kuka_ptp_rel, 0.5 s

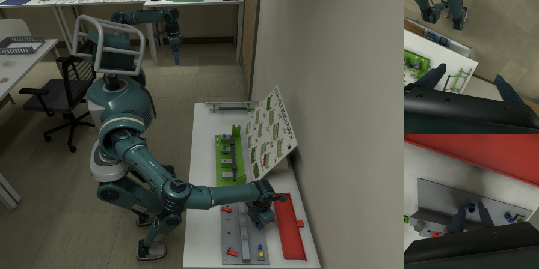R joints 85 64 -100 70 -87 75 -12, 494 -486 27, 0 0 -100, 31 -95 -1, 30. L joints 3 123 27 116 133 -98 36, 304 321 356, 0 0 -100, 0 100 0, 110. Torso joints 332. Base. Camera 217 -1004 1007, 11 73 -67, 98 -19 -4

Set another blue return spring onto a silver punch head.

R: PTP_REL {A1 -0.06, A2 -0.02, A3 0.01, A4 -0.02, A5 0.00, A6 -0.04, A7 -0.01}
R: GRIP(8.7)
